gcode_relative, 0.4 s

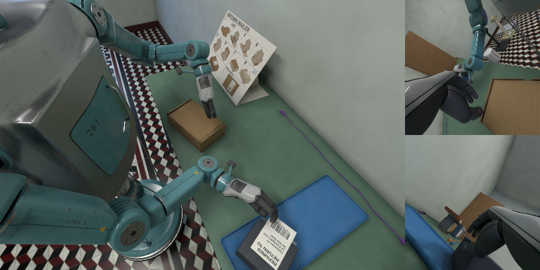R 572 -157 882, 64 -53 -56, 43 -35 83, 24, tips 15 27 124, 21 66 126, 4 66 126. L 402 195 940, 22 -9 -97, -18 97 -14, 20, tips 15 -29 124, 21 -64 126, 4 -64 125. Base. Camera 400 -316 1467, -4 61 -79, 100 3 -2

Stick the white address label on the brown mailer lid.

T1 G91 G1 X13.7 Y-11.2 Z0.0 A0.0 B0.0 C0.0 S23.3
T2 G91 G1 X0.0 Y0.0 Z0.0 A0.0 B0.0 C0.0 S20.5
